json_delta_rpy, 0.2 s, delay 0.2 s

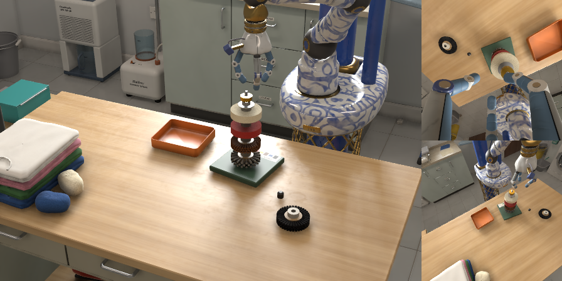R 502 -61 321, 0 1 -100, -87 -49 -1, 50, tips 0 -33 147, 29 16 147, -29 17 147. Base. Camera 2023 522 1105, -77 -37 -52, -42 91 -2

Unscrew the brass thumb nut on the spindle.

{"arm": {"position": {"x": -2.7, "y": -4.1, "z": -12.6}, "rotation": {"roll": 0.1, "pitch": 0.1, "yaw": -8.1}}}
